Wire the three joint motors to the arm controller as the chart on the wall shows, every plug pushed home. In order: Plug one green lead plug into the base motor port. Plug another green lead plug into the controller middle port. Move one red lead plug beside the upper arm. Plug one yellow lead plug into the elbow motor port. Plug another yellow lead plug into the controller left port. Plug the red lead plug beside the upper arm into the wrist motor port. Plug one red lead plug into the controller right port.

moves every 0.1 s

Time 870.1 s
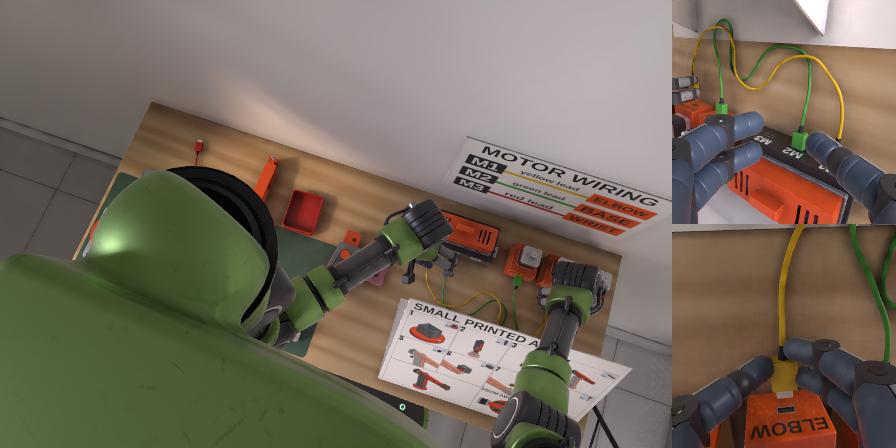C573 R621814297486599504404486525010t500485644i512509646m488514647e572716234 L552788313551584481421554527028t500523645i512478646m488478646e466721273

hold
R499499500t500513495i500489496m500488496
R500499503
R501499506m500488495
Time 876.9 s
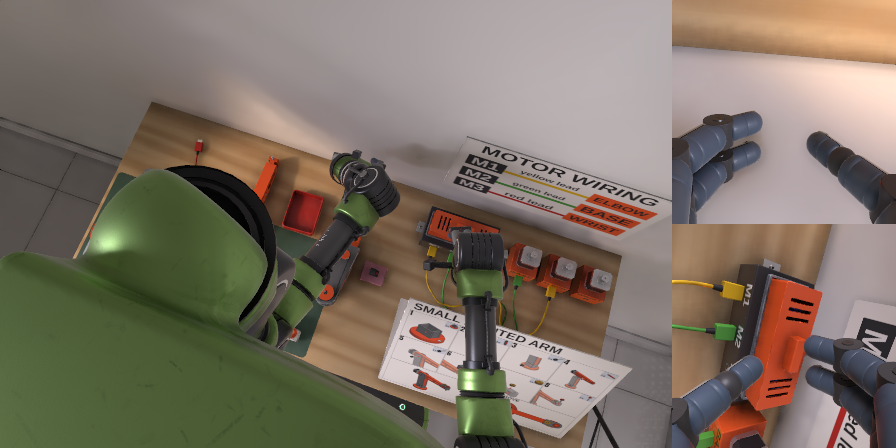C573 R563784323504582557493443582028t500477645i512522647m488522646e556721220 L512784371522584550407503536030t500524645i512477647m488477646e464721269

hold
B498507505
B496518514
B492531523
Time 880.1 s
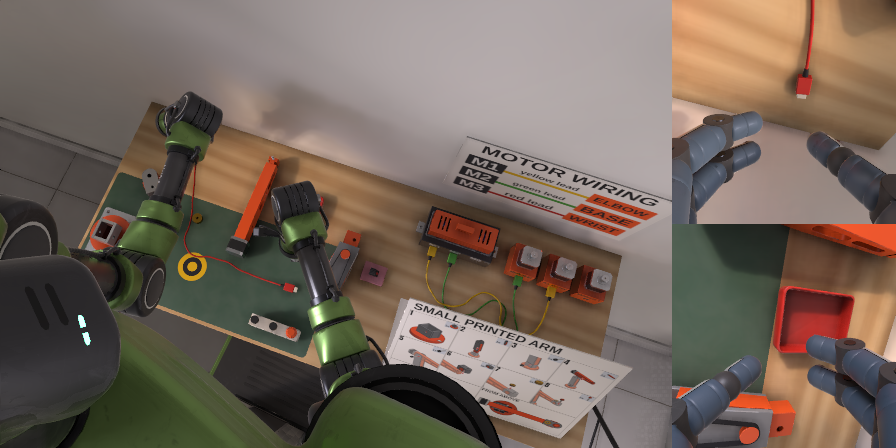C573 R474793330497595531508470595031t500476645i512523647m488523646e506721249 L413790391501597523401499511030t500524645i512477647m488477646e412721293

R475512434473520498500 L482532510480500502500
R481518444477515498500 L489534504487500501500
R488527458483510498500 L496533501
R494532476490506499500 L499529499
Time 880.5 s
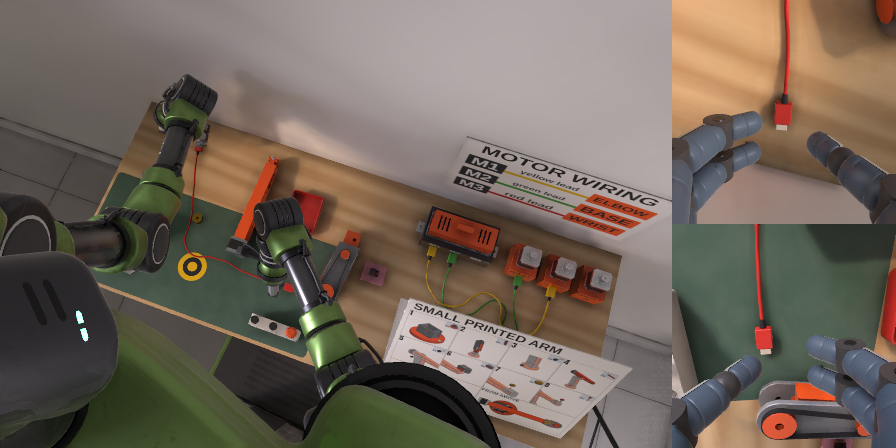C573 R467800309504600503527496596031t500476645i512524647m488524646e505721249 L407802393501600504401500511030t500524645i512477647m488477646e413718308

R498531488 L500523499
R500521496498501500500 L500514498
hold
hold
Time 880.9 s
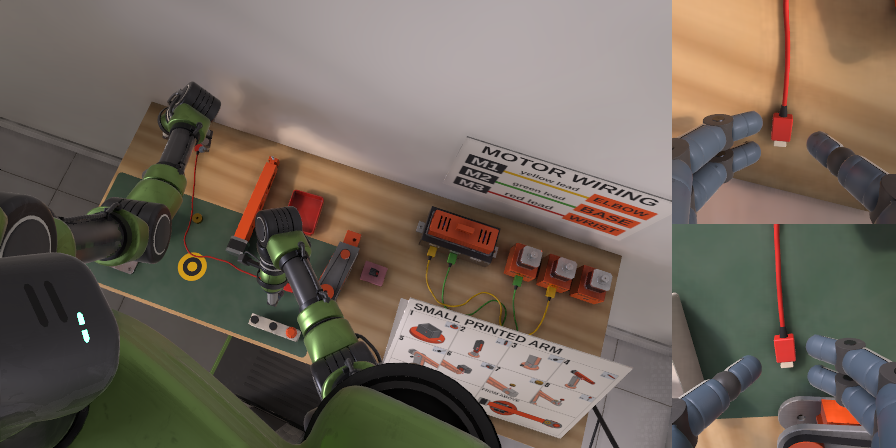C573 R467808306505600498529500596031t500476645i512524647m488524646e504720252 L407808393500600504401500510030t500524645i512477647m488477646e414717311

R500500499 L501499499
hold
R500501499t500503501i500497500m500497500 L501500499t500497500i500503500m500503500
R501506500t500502500m500498500 L501505500t500497499m500502499
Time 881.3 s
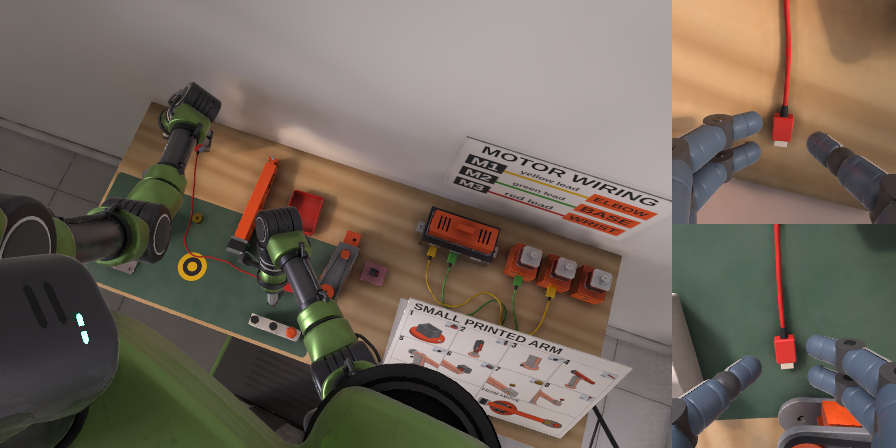C573 R467809306504600498529500596030t500476645i512523647m488523646e504720252 L408809393500600504401500511029t500524645i512477646m488477646e414717311

R501512499501499500500t500502500m500497500 L501511501t500498500m500502500
R502518499t500503499i500497499m500497499 L501517502t500497499i500503499m500502499
R502520499501499501500t500507498i500495499m500495499 L501519502t500500501i500501500m500501501
R502517499t500500501i500499500m500500501 L501516500t500497499i500503499m500502500
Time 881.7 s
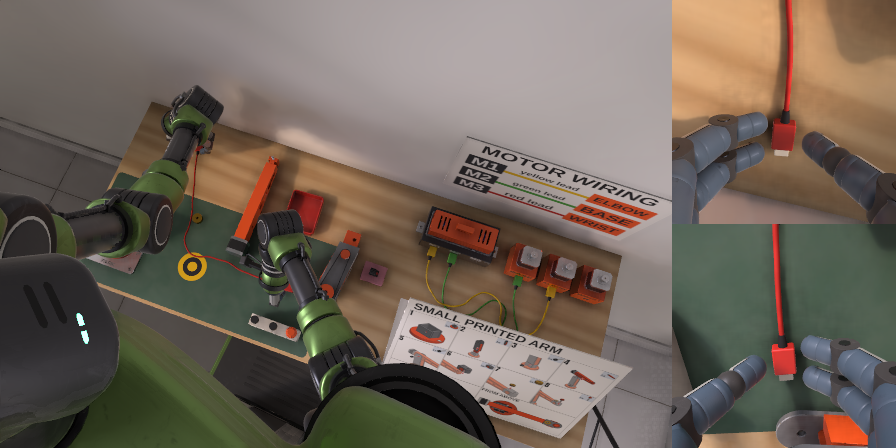C573 R467814307504600499528500596022t500480644i512519646m488519646e503720254 L408814394500600504401500511024t500521645i512481646m488480646e414715316

R501513498t500498501i500501501m500501501 L501512500t500501501i500499501m500499501
R500509499 L501508498m500499500
R500506498 L501506499
R500504499i500501500 Li500499500
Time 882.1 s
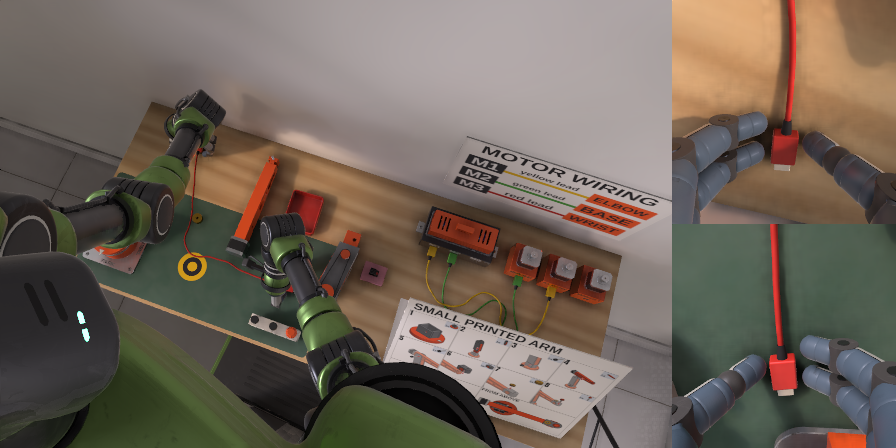C573 R467818307504600499528500596024t500479645i512519647m488520647e502719256 L408818394500600504401500510025t500522646i512480647m488479646e415714319

hold
hold
Rt500503500i500497500m500495500 Lt500495500i500504500m500504500
Rt500504501i500496501
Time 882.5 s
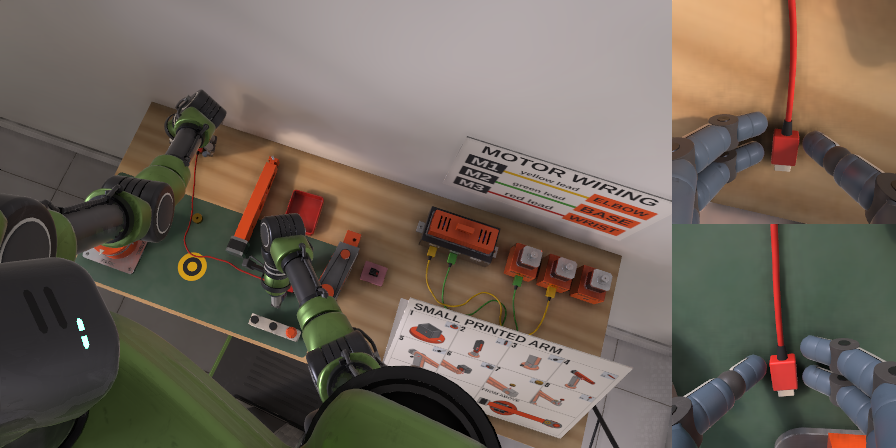C573 R467818307503600499528500596024t500479645i512520646m488519647e502719256 L408818394500600504401500511024t500522646i512480646m488480646e415713320

Rt500504500i500496500m500494499 Lt500494500i500505500m500504500
Rt500505500i500495500m500494500 Lt500494499i500505500m500504500
Rt500506500i500494500m500495500 Lt500493499i500505500m500504500
Rm500495500 Li500505500m500504500
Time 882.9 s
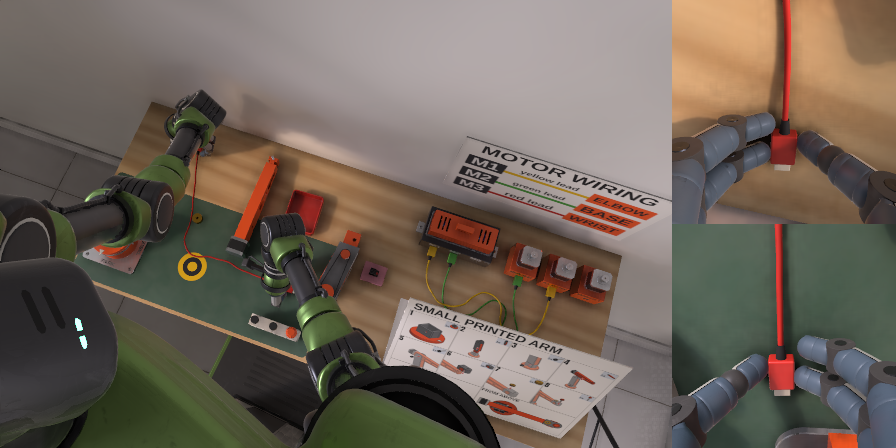C573 R467818307503600499528500596017t500481646i512517647m488513647e502719256 L408818395500600505401500510015t500517646i512486646m488484647e415713320

Rt500501500i500494500m500500499 Lt500499500i500505500m500499500
Rt500501499i500494499m500500499 Lt500501500i500505500
Ri500494499 Li500505500
Ri500494500 Li500506500m500501500
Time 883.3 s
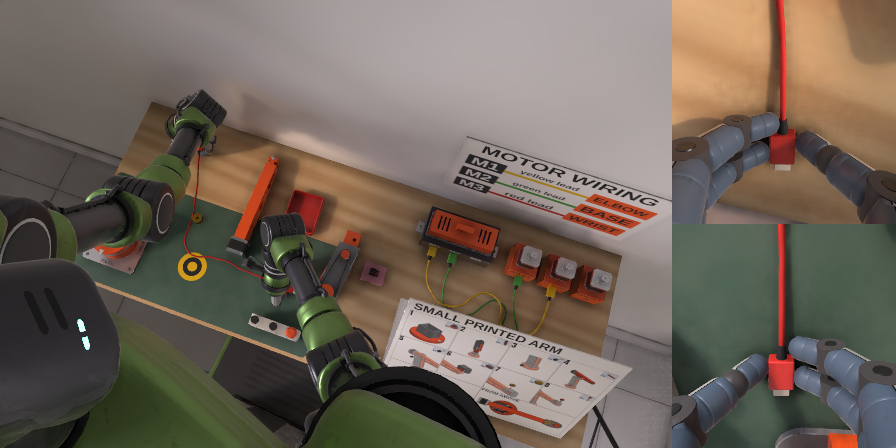C573 R467818307503600499528500596015t500481646i512511647m488513647e502719256 L408818394501600504401500510014t500517646i512488647m488483647e415713320

Rt500501500 Lm500501500
Ri500495500 Li500506500
Rt500503499i500499499m500498499 Lt500496498i500503498m500502499
Rt500508497i500496498m500495498 Lt500492497i500507497m500506498
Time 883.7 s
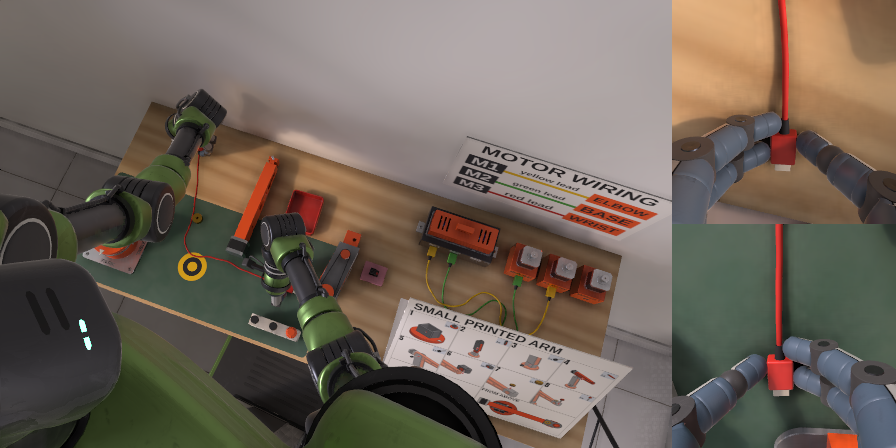C573 R467818307503600499528500596014t500480646i512508647m488513646e502719256 L409818394501600504401500510013t500517646i512489648m488484647e415713320

Rt500513495i500493496m500492497 Lt500488495i500510495m500509497
Ri500492497 Lt500488496
Rm500492497 Lt500489496
hold
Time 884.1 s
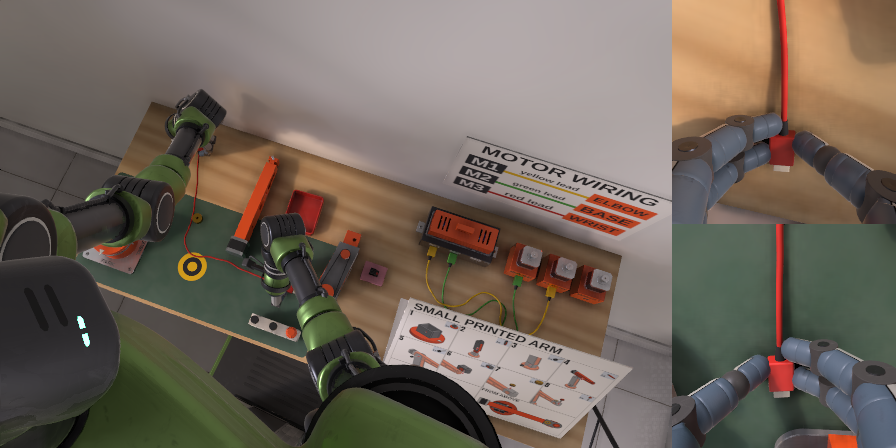C573 R467818307503600499528500596010t500482644i512507646m488512646e502719256 L408818395501600504401500510010t500514645i512490646m488485646e415713320

Ri500493497
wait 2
R498495499 L498493497
R496487500 L496485495
R493477501 L495473492
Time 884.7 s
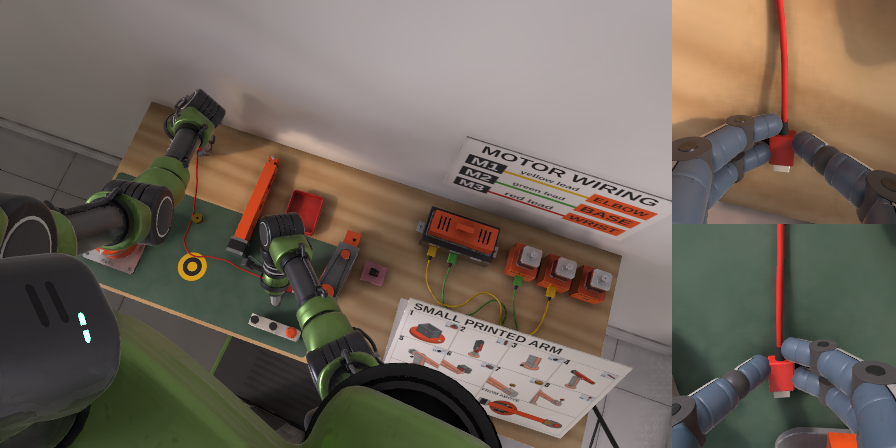C573 R467817307503600499528500596010t500483644i512507646m488512646e502719255 L408816394501600504401500511010t500514645i512490646m488484646e415715317

R491470502 L494465490
R489466502502499501500 L493460486503501502500
R487466503504497502500 L491458481505501503500
R485466503508494505500 L488456474508502505500
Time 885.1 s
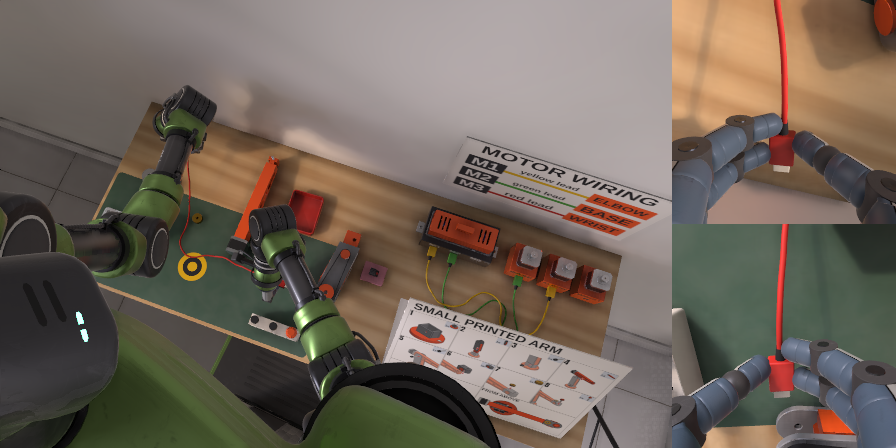C573 R463806308503600501527498596010t500483644i512507646m488512646e503720252 L405803390499600507401498511010t500514645i512490646m488484646e412719303

R483466504511492507500 L486454469511503507500
R482467504513490509500 L484454466513504508500
R481467505514490510500 L483453464514504508500
R482467505515490510500 L484452465515504508500
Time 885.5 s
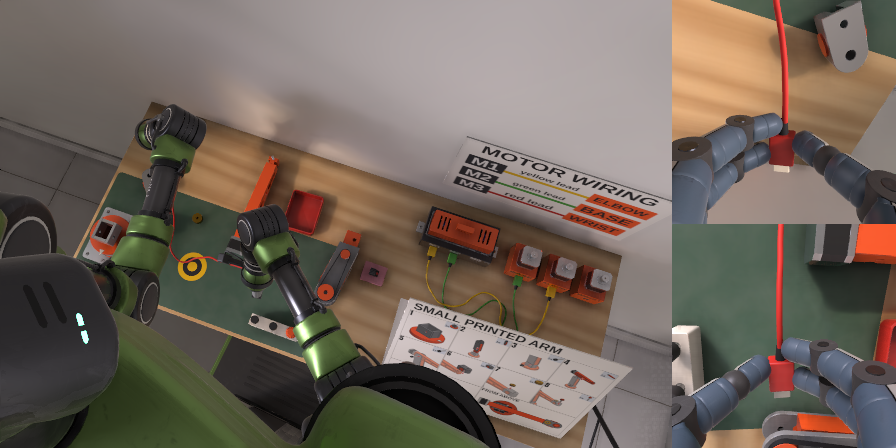C573 R456794310492598515517486598010t500483644i512507646m488512646e506721245 L400787379491597521402488514010t500514645i512490646m488484646e409722281

R482467505515490510500 L486451466515503509500
R483466506515489510500 L490450468514503514500
R485465508515489510500 L493449470514503519500
R488462510518486507500 L496448472514503523500
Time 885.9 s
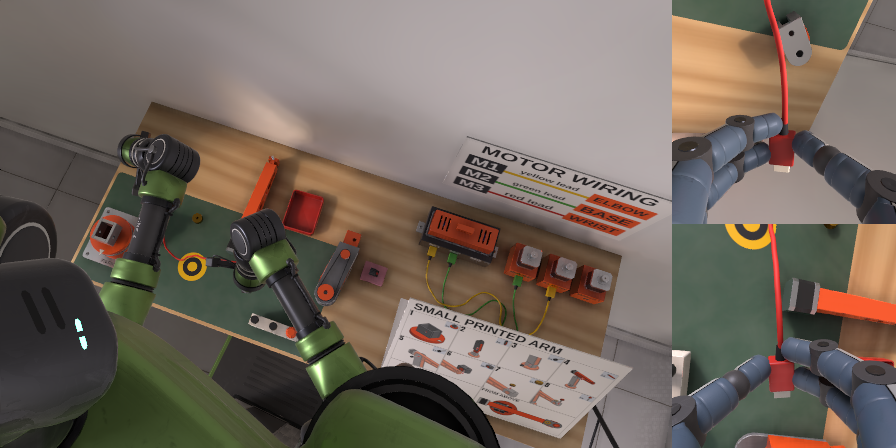C573 R450782313477592531507470595010t500483644i512507646m488512646e509722239 L396770368478590538406471515010t500514645i512490646m488484646e405719261

R491458512521483504500 L498449474514502523500
R495453515525479500500 L503456476512502517500
R500450517528477497500 L508465478509501509500
R508451520530476494500 L511476482506500498500
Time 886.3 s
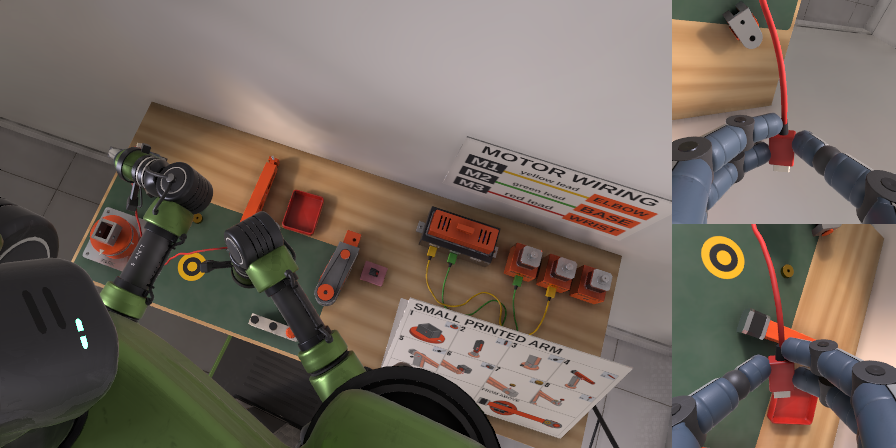C573 R447766318465580548487445583010t500483644i512507646m488512646e512722235 L396754360461577550415449511010t500514645i512490646m488484646e396716253

R516456521529476492500 L513484485503499490500
R524464522522475486500 L514491487502499486500
R530472521515475479500 L515494488501499485500
R537481522509476472500 L515495489501500485500
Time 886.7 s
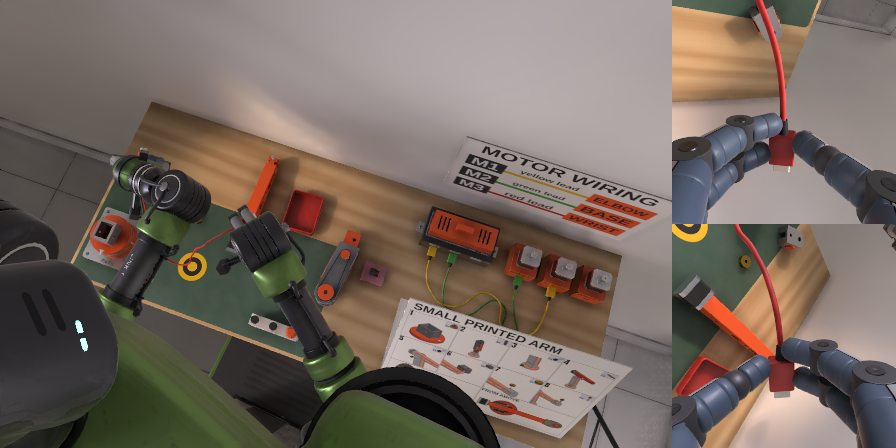C573 R454752326458570558456429555010t500483644i512507646m488512646e513721233 L401749355471580553408461508010t500514645i512490646m488484646e392714249

R542487522506476469500 L514495489501499484500
R546492522505477468500 L514495488501499484500
R547494521505477468500 L514495488500499484500
R549495521505477467500 L515495487500500485500
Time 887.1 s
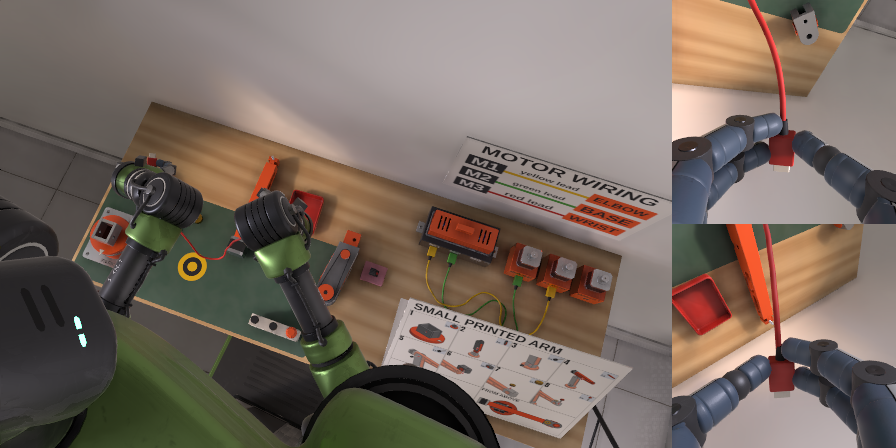C573 R469748335469579553420448531010t500483644i512507646m488512646e510722238 L406748352486583554402479507010t500514645i512490646m488484646e389712246

R548495520505477468500 L514494488501500485500
R543496518504480471500 L513495489501499487500
R534497514504484477500 L510496491501499489500
R521498509503490485500 L507498494500500493500
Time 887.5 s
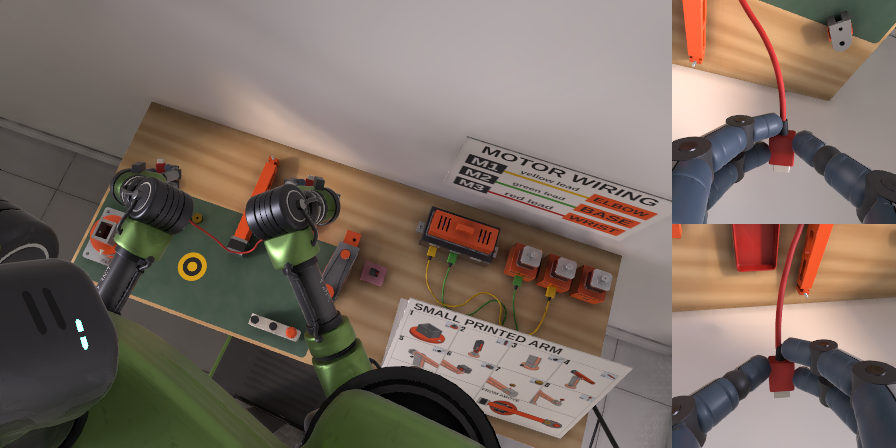C573 R485747342484584552403478506010t500483644i512507646m488512646e510722239 L411746348499584555400495506010t500514645i512490646m488484646e387710242

hold
L501499499
hold
hold
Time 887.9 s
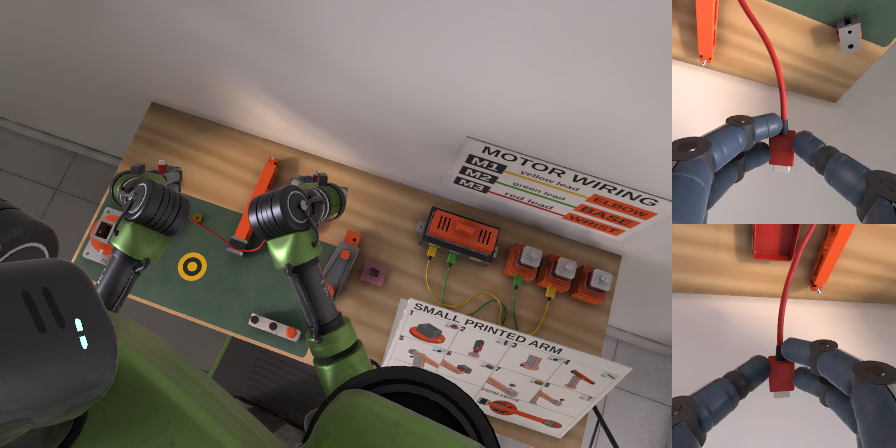C573 R487746343487584553401484501010t500483644i512507646m488512646e510722238 L412746348502584555400498506010t500514645i512490646m488484646e387710241

hold
R501500499
hold
hold
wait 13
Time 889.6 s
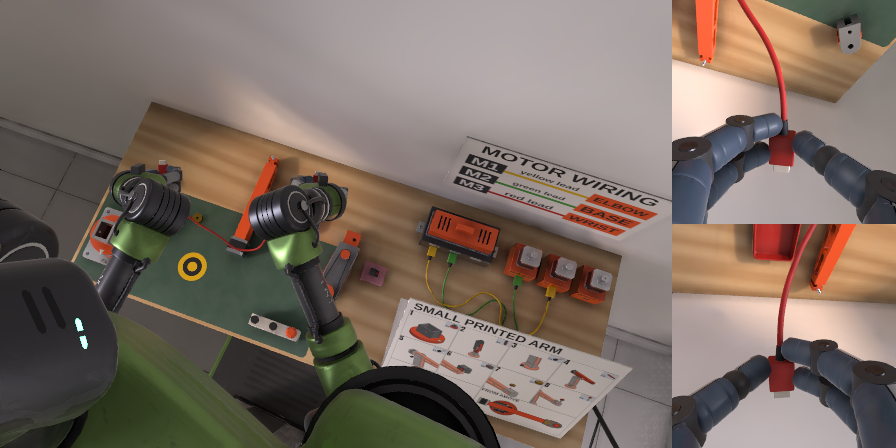C573 R487747343487584553401484502010t500483644i512507646m488512646e510722238 L412746348502584555400498506010t500514645i512490646m488484646e387710241

B501497498
B503488494
B505476488
B507465481
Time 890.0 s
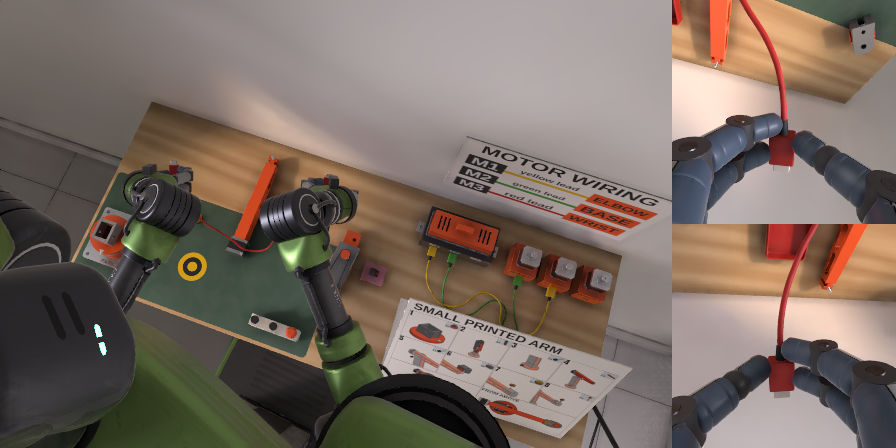C573 R495746341489584553401485504010t500483644i512507646m488512646e515722236 L420747348504584554400499509010t500514645i512490646m488484646e392710242

B509455475
B511446472
B512440469
B513437467
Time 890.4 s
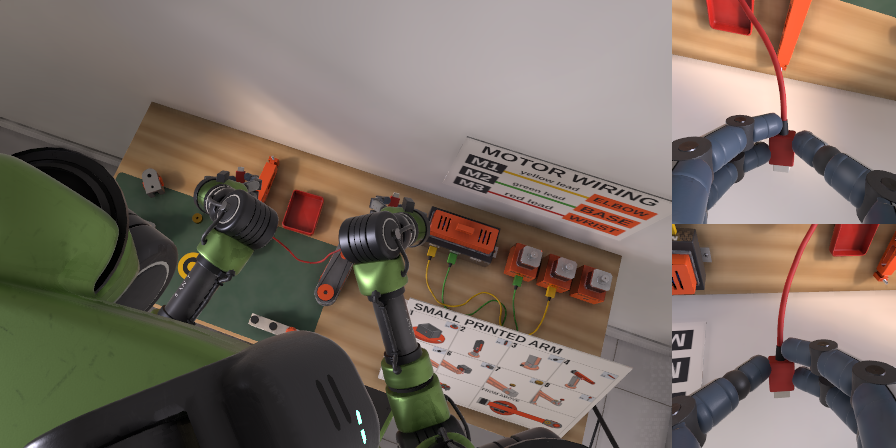C573 R529747331493584554402484513010t500483644i512507646m488512646e536722225 L455746344508584554402498518010t500514645i512490646m488484646e414710242

B513436465
B512437466
B511441468
B511447472
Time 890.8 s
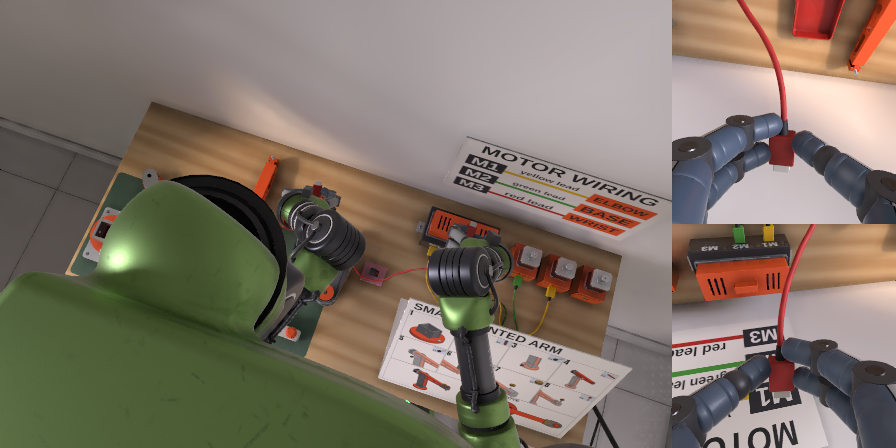C573 R560747318498584554404484521010t500483644i512507646m488512646e561722211 L487746338512584553403498526010t500514645i512490646m488484646e441710239

B510454476
B508464481
B505475486
B503488493
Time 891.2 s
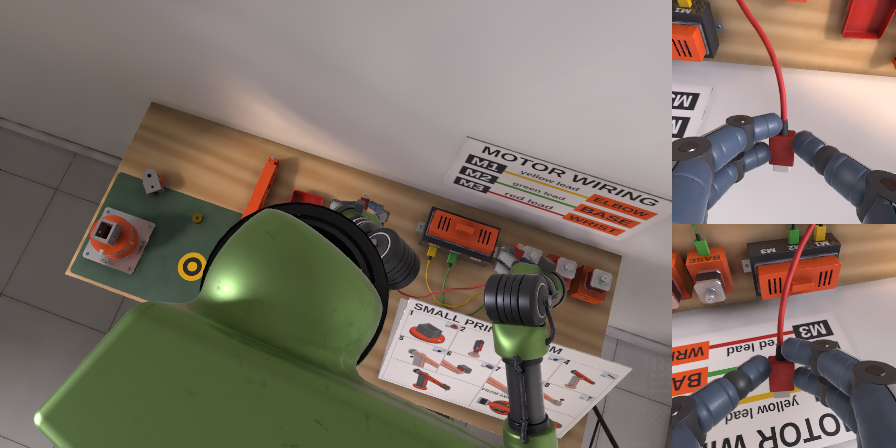C573 R582747307501584555405484527010t500483644i512507646m488512646e575722201 L511746331515584552405497532010t500514645i512490646m488484646e457710236

hold
hold
hold
hold
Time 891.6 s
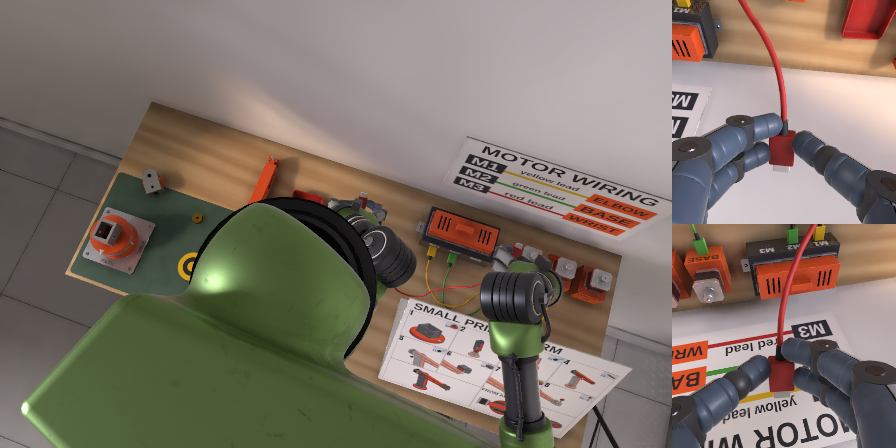C573 R580746308502584554405484527010t500483644i512507646m488512646e576722201 L509746332516584552405498532010t500514645i512490646m488484646e458710236

hold
hold
hold
hold
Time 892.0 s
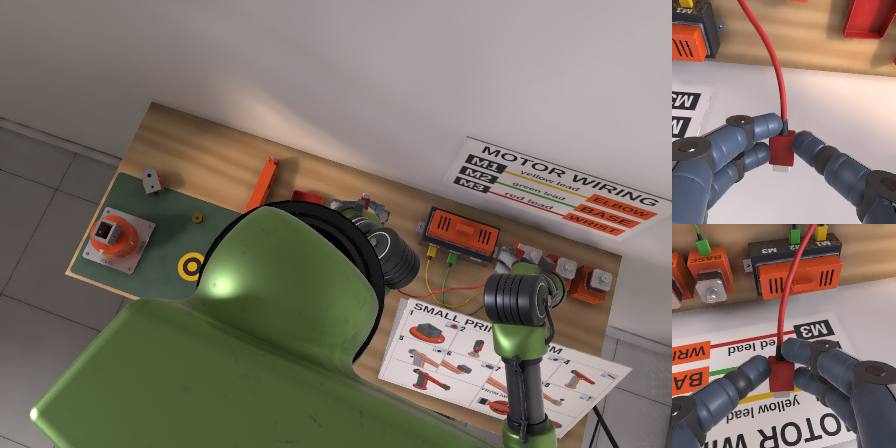C573 R581747307501584554405484527010t500483644i512507646m488512646e576722200 L510746332516584552405498532010t500514645i512490646m488484646e458710236

hold
hold
hold
hold
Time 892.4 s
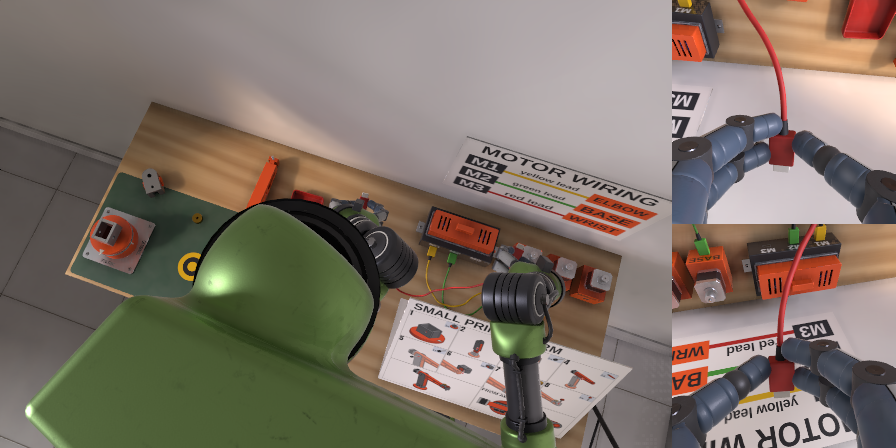C573 R581747308502584554405484527010t500483644i512507646m488512646e576722201 L509746332516584552405498532010t500514645i512490646m488484646e458710236

hold
hold
hold
hold
hold
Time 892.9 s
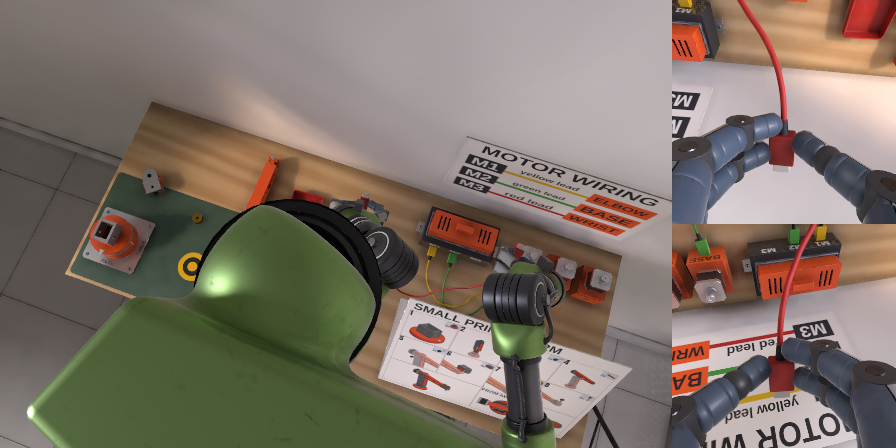C573 R581747308502584554405484527010t500483644i512507646m488512646e576722201 L510746332516584552405498532010t500514645i512490646m488484646e458710236

hold
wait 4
R502499498 L501501499
R513498494499499500500 L509511499498501499500
R526496488498498500500 L520522500495502499500
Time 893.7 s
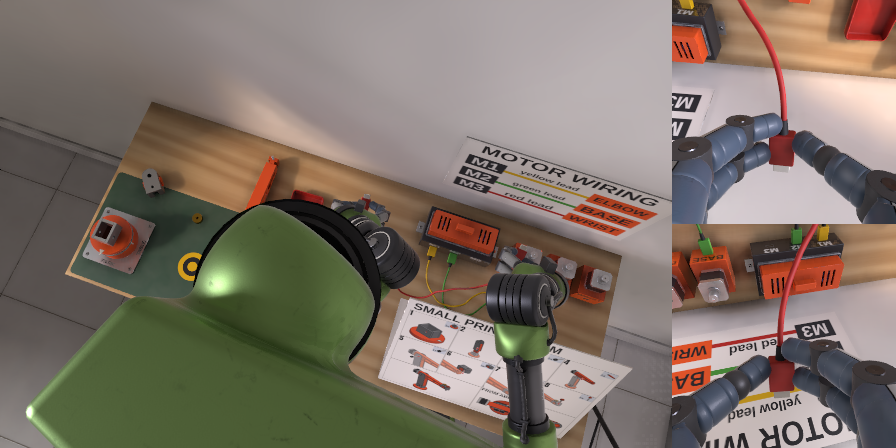C573 R583746307501584554405484527010t500483644i512507646m488512646e576722200 L511748332517584551405499532010t500514645i512490646m488484646e458710236

R543494481497498501500 L533536500492503498500
R554493476497498501500 L542545498490503498500
R561492474498498501500 L548549496489503498500
R563492473498497501500 L550549493488503498500
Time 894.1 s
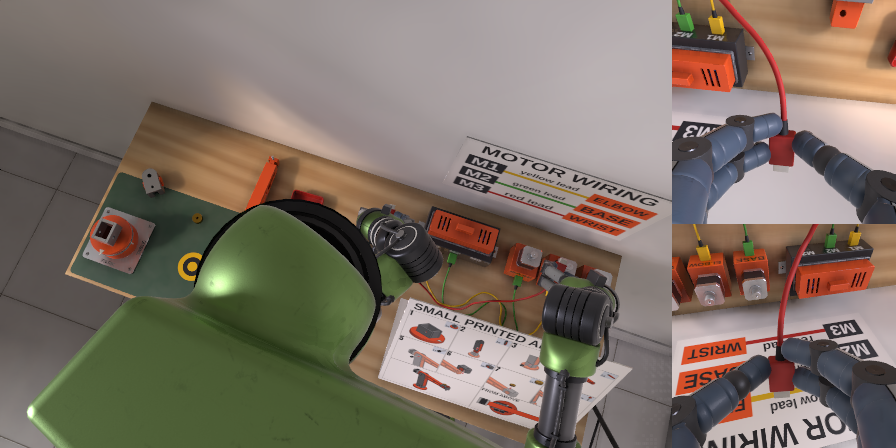C573 R602744299498586551404483524010t500483644i512507646m488512646e575722195 L526764332520589540407505535010t500514645i512490646m488484646e463715246

R563492473 L551548490488504499500
R562493472498498500500 L551547487487503499500
R561497472499499500500 L551545484487503500500
R561502472 L552543481486503500500
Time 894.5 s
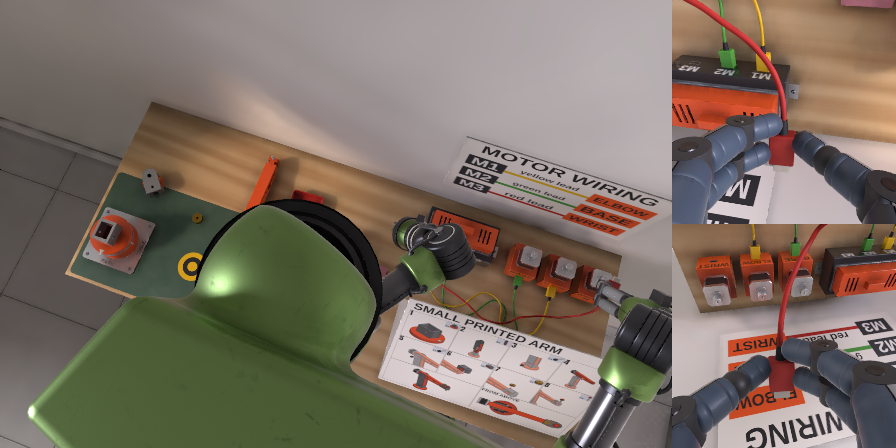C573 R624742291495587549404482522010t500483644i512507646m488512646e574721195 L544781327522594526408511537010t500514645i512490646m488484646e474720258

R557516474500500500500 L553541476486503502500
R552530476 L553538472486502503500
R543544480501501500500 L552534467486502504500
R536553483502502499500 L550532465486502504500
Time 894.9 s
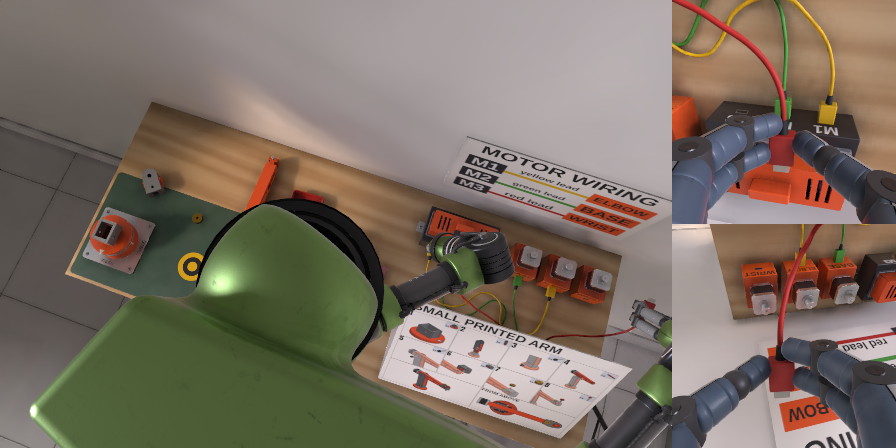C573 R642753283495587550404482522010t500483644i512507646m488512646e573722196 L563795317519598509408514538010t500514645i512490646m488484646e490722269

R530558485502503499500 L543533467487501504500
R528560486502503498500 L535535474489501504500
R527560486503503497500 L522539488
R526559487503504497500 L512539500
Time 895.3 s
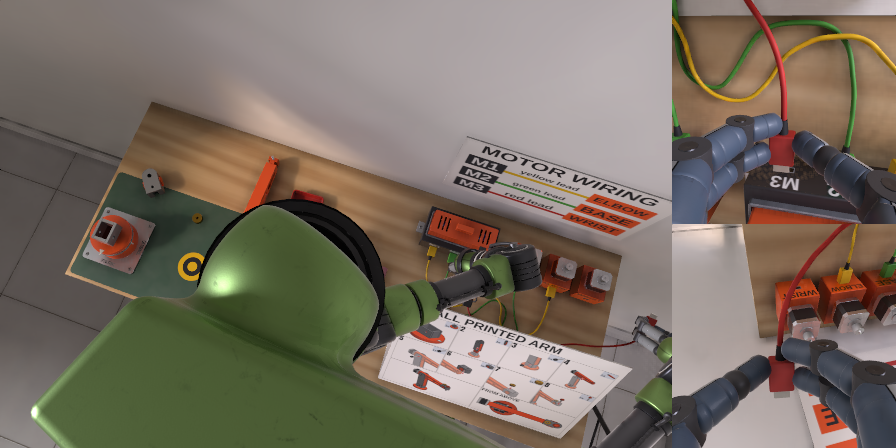C573 R653774279497585553405482524010t500483644i512507646m488512646e573721196 L575808310515599498408514537010t500514645i512490646m488484646e506720275

R522552489503504497500 L504528507499500500500
R518542491502504497500 L502513509
R510526494
hold
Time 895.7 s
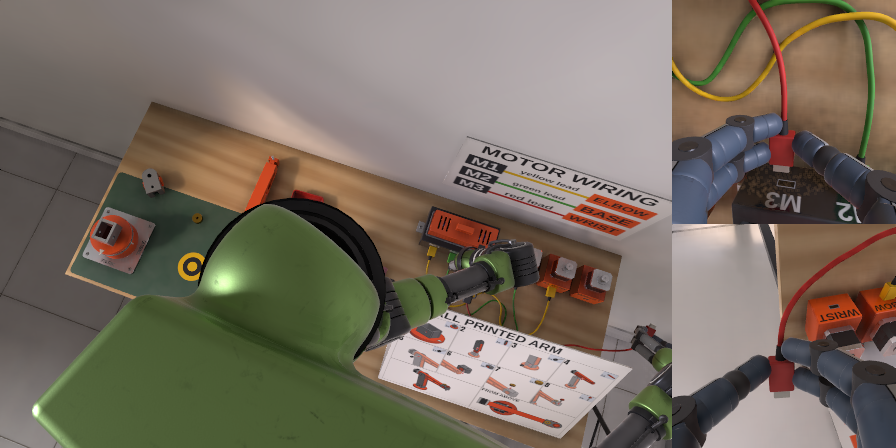C573 R660787276501584555405484527010t500483644i512507646m488512646e575722198 L576813312515599497408515537010t500514645i512490646m488484646e512719278

hold
L499499500
hold
hold
hold
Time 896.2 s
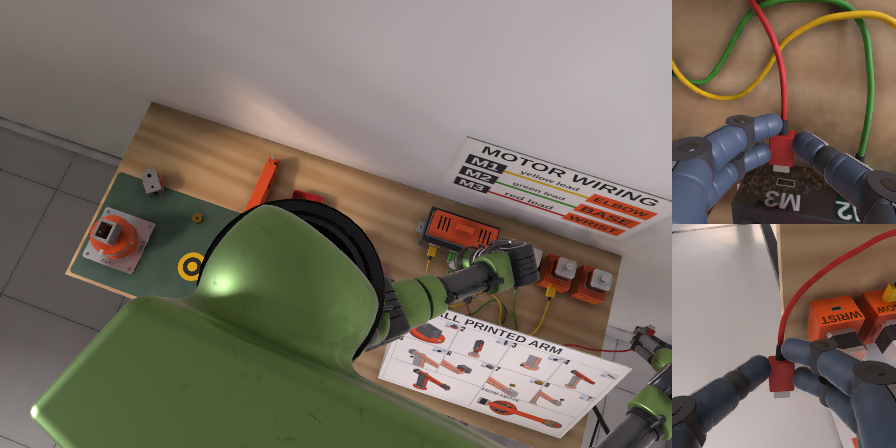C573 R660788276502584555405484528010t500483644i512507646m488512646e575722198 L576813312515599497408515537010t500514645i512490646m488484646e512719278

R499499501 L499500500
L498500501
hold
hold
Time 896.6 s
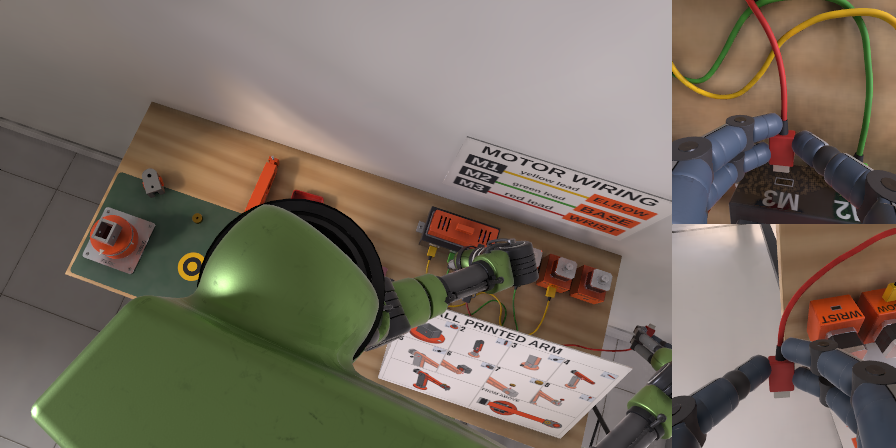C573 R660788276502584555405484528010t500483644i512507646m488512646e575722199 L576813313515599497408515537010t500514645i512490646m488484646e512719278

hold
L499499502t500488495i500511496m500510496
L499499504499500501500t500487495m500511496
L500499506i500512495
L500499507
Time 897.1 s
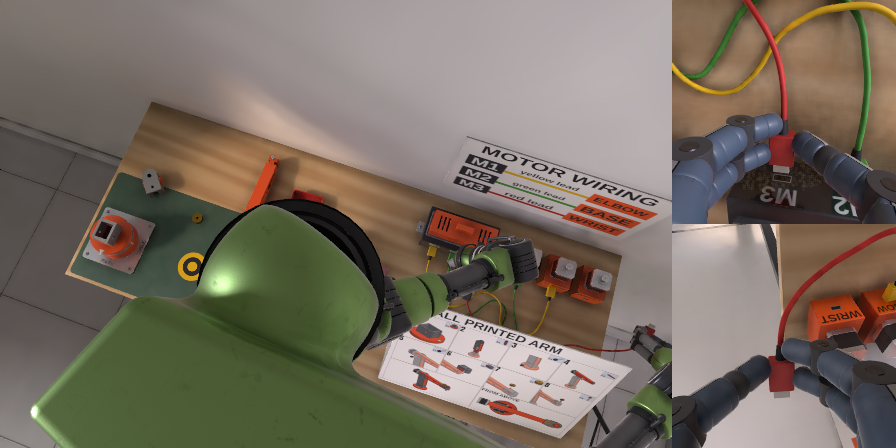C573 R660788276502584555405484528010t500483644i512507646m488512646e575722199 L576813314514599497408514537009t500514645i512490647m488484646e513718279

L501499507
L501499507
L501499506
L501499505
